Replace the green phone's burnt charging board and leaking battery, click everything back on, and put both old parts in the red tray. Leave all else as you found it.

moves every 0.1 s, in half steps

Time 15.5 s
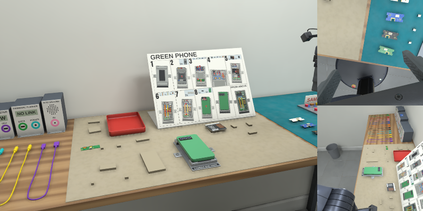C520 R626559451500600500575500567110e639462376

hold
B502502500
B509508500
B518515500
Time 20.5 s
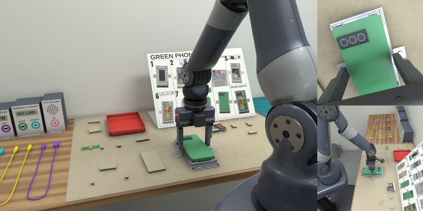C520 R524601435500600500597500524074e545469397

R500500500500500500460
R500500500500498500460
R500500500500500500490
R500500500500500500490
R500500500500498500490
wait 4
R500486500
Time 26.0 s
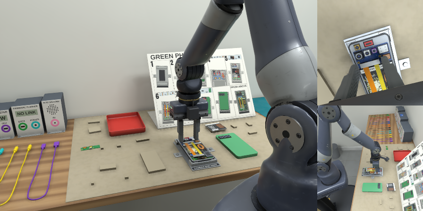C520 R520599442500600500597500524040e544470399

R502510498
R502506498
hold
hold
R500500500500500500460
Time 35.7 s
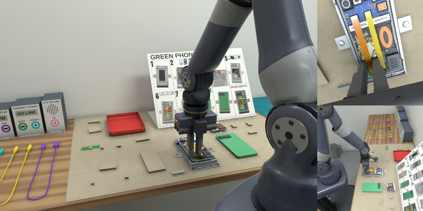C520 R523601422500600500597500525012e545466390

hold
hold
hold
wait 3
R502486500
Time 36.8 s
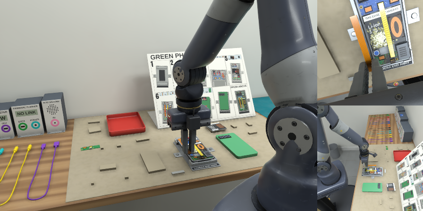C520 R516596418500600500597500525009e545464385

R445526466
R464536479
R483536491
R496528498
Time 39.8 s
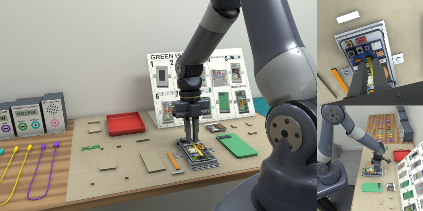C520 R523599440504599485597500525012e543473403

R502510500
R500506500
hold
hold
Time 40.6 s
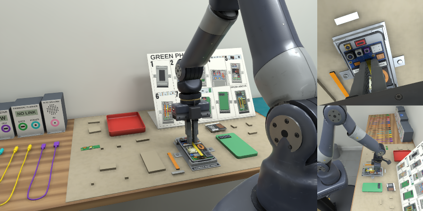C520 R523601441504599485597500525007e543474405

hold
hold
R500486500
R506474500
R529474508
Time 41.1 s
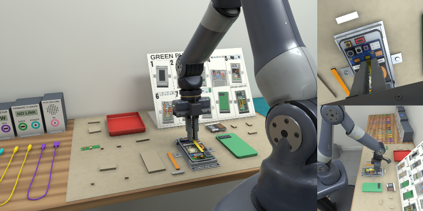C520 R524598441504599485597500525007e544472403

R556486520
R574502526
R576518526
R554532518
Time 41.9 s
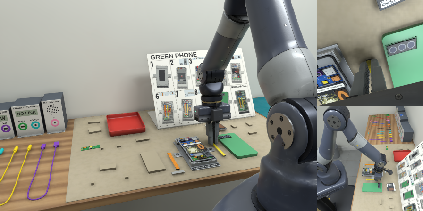C520 R542605447504599485597500525007e551476411

hold
hold
R500500498500500500510
R500500498500500500506
hold
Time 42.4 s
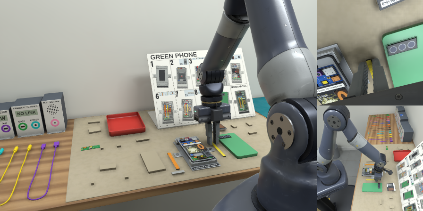C520 R541605447505599485597499525013e551476411

R500500500
R500490500
R500474498502500502500
R494462478506500502500
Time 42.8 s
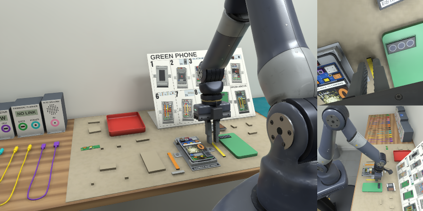C520 R541603447504599485597500525013e551474409

R484456449512500503500
R474468426514500505512
R469484410514500505500
R471502418512500503500
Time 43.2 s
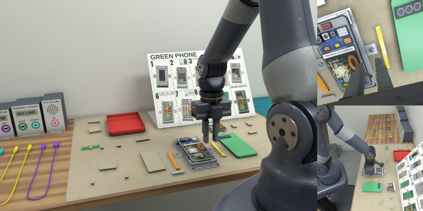C520 R537596435502600494597500525020e552466392

R479514443508500503500
R489516469504500504500
hold
R500500498500500500500
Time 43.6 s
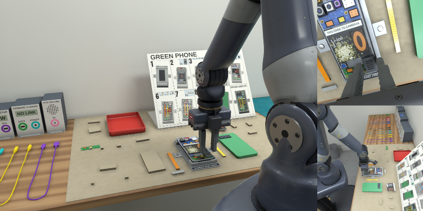C520 R533599424500600500597500525025e551464389

hold
hold
R500506500
R500512500
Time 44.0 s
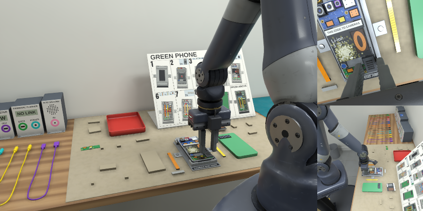C520 R533599424500600500597500525025e550465389

R500510500
R500506500
hold
hold
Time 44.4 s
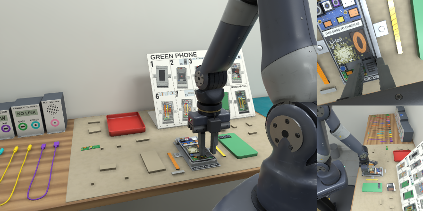C520 R532601424500600500597500525025e549465391

R500500500500500500475
hold
hold
hold
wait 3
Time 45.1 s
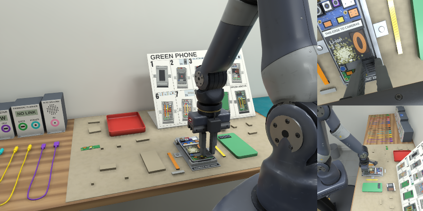C520 R533601424500600500597500525018e549466391

hold
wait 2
R500486500
R504472498
R528474494
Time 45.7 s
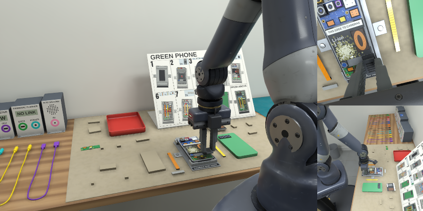C520 R533597424500600500597500525018e551464388

R552486492
R565506491
R563526491
R544538494
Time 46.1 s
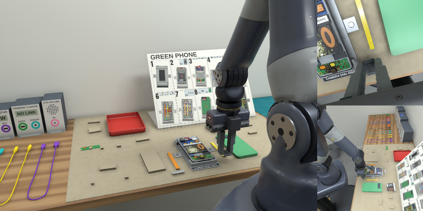C520 R545599422500600500597500525018e556463387

R520538496
R506528500
R502518500
R500508500
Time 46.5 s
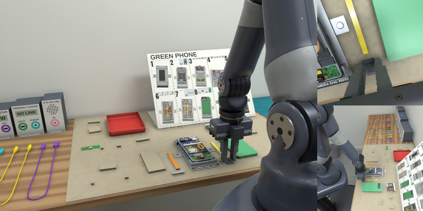C520 R548605421500600500597500525018e555466395

hold
hold
R500502500500500500510
R500502500500500500506
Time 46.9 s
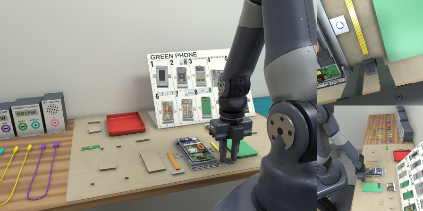C520 R548606421500600500597500525025e555466395

R500500500
hold
R500488500
R498472500
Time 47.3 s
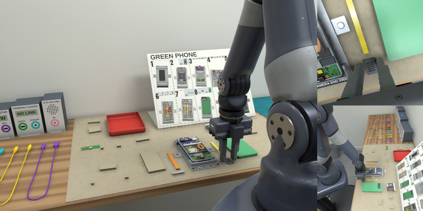C520 R548605422500600500597500525024e555466394

R481458510
R450454524
R425466536500500500540
R413484545500500500540
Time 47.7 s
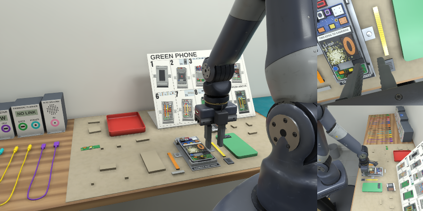C520 R535596428501600500597499525032e554464387

R421502541500500500540
R442514529500500502532
R469516517
hold
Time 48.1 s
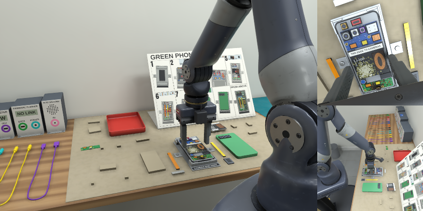C520 R524598433500600500597500525067e546467394

hold
hold
R500508500
R500514500
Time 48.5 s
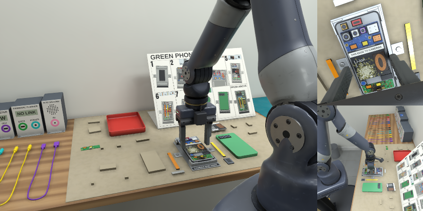C520 R524600433500600500597500525068e546468394

R502514500
R502508500
hold
hold
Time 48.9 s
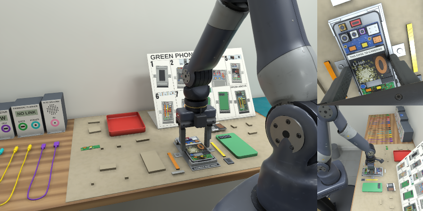C520 R525601433500600500597500525068e545469396

R500500500500500500497
hold
R502500498500500500497
hold
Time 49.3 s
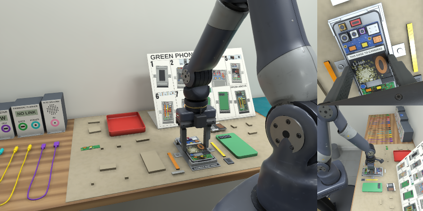C520 R525601433500600500597500525062e545469396

R500500500500500500497
hold
R500500500500500500497
hold
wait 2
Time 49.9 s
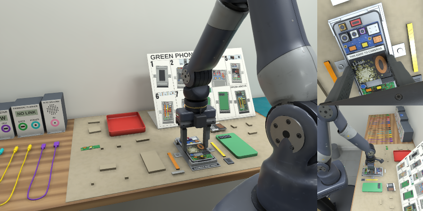C520 R524601433500600500597500525059e545469396

R498482502
R489468507
R460470521
R429480540
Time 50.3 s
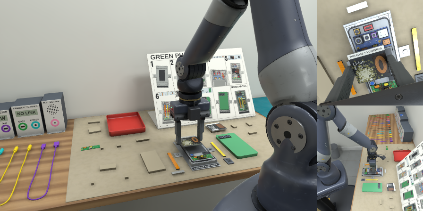C520 R518596437500600500597500525059e545468394

R414490547
R410496550
R410500550
R408500552
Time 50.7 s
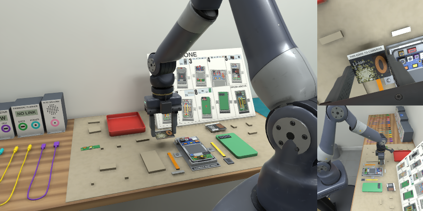C520 R498596448501600500597500525059e535474400

R410498550500502502500
R410498552
R416498557
R421498567
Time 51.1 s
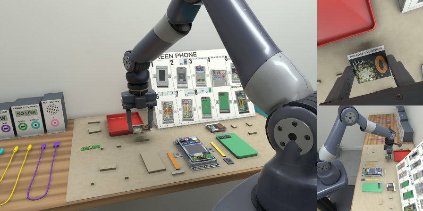C520 R478596461500600500597500524059e524484408

R432498576
R442500581
R458510574
R471520557
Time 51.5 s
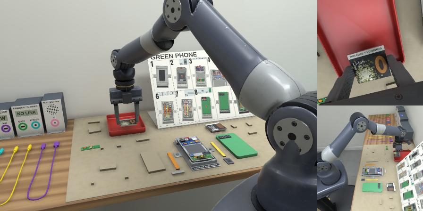C520 R467598477500600499597500524059e516499417

R485514531
hold
hold
hold
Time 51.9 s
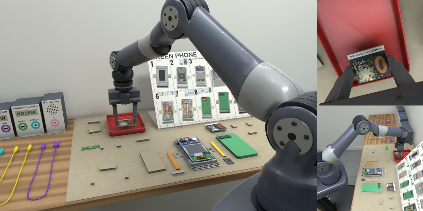C520 R466599479500600500597500524059e515503420

R500516500
R500530500
R502528498
R502516498
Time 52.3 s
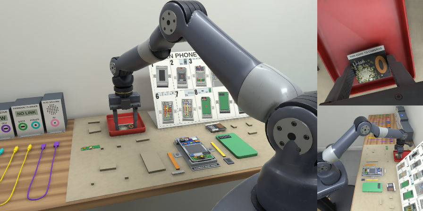C520 R466604479500600500597500524059e514505421

hold
R502502500
hold
hold
R502498500500500500507
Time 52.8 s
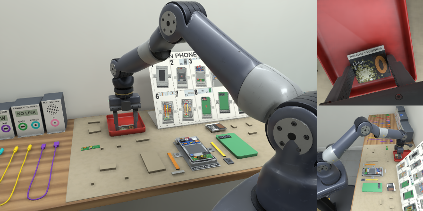C520 R466605479500600500597500524061e514506421

hold
hold
R500498498
R500488498
R502472498
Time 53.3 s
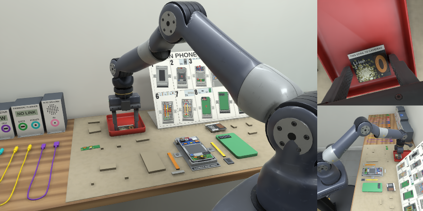C520 R466604479500600500597500524066e514506421

R513460483
R528460454500498500500
R545468432
R562484427500498500500
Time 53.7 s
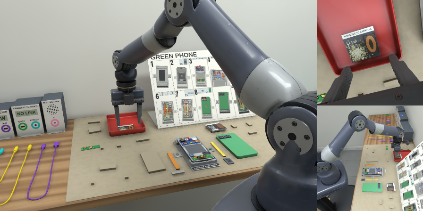C520 R471596471500600500597500525066e518494414

R582496445500498500500
R596500476500496500500
R602500502
R608498517498498498500
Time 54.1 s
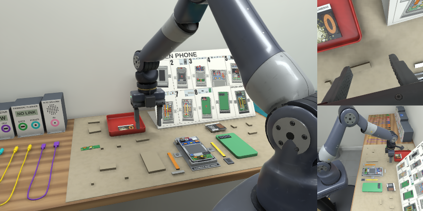C520 R491596464499600501596500527066e529483410

R606498523500496498500
R604498526
R604500524500498500500
R602500522500498500500
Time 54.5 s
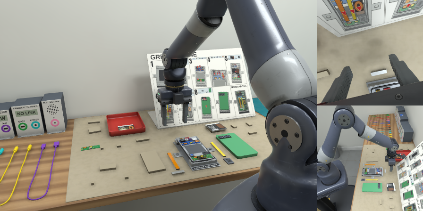C520 R514596469500600500596500529066e540479412

R602500522500496498500
R602498524
R604500524500498500500
R604502524500498500500
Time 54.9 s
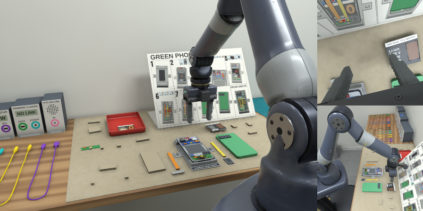C520 R537596474500600500595500531066e551478415

R582510519
R551524512500498498500
R527524506
R510512501
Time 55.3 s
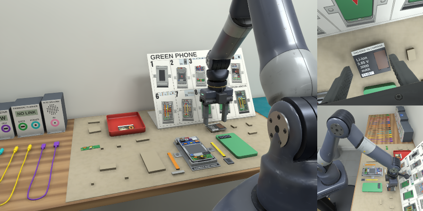C520 R550600477500600499594500533066e557480418

R502502500502500500500
hold
hold
R500508498
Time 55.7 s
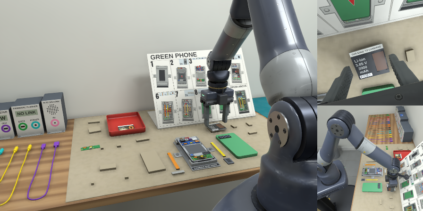C520 R550601477500600500594500533066e557480418

R500518498
R500518498
R500512498
hold
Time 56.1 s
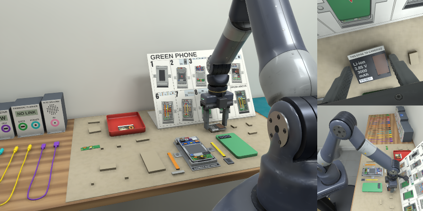C520 R550604477500600500594500533066e557482420

hold
R502498498500500500497
hold
R500498500500500500497
